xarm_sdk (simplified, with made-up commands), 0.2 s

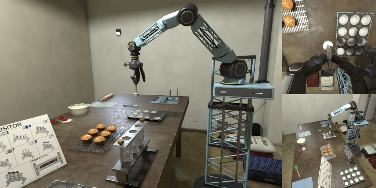R 177 -712 370, -4 0 -100, -100 1 4, 7, tips 0 -16 175, 30 94 176, 0 14 178, -30 95 176. Base. Camera 1525 -66 566, -89 -40 -20, -40 91 -3
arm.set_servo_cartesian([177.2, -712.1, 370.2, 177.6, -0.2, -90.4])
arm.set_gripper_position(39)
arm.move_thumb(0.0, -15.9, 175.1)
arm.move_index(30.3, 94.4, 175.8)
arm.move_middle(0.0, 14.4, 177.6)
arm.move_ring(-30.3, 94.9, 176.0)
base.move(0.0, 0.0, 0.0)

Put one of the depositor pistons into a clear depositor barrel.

arm.set_servo_cartesian([175.8, -711.9, 370.8, 177.7, -0.3, -90.4])
arm.set_gripper_position(0)
arm.move_thumb(0.0, 3.4, 166.3)
arm.move_middle(0.0, -16.6, 161.6)
arm.move_ring(-30.3, 94.8, 176.1)
base.move(37.8, 2.0, 6.7)
